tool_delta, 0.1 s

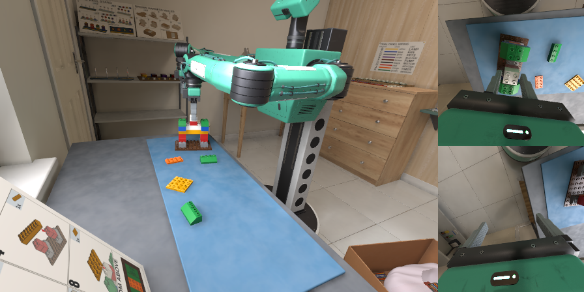R -176 209 1137, -1 100 1, 24 1 -97, 110. L -93 252 873, 1 100 -1, 16 -1 -99, 41. Base. Camera 401, 3 40 91, 100 -6 0

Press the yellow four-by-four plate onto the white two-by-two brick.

R500500500500500500500 L500500499500500500500 B500500500
